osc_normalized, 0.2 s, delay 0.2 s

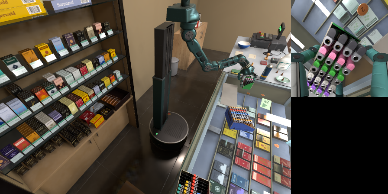R 596 228 1030, 17 4 -99, -96 -23 -17, 109, tips 0 -63 152, 54 31 152, -55 32 153. Base. Camera 386 -1114 1826, -41 62 -67, 86 51 -5

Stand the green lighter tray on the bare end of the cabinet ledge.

[0.000, 0.000, 0.000, 0.000, 0.000, 0.000, -0.15, 0.000, 0.039, 0.000, -0.041, -0.026, 0.000, 0.041, -0.026, 0.000, 0.000, 0.000, 0.000]
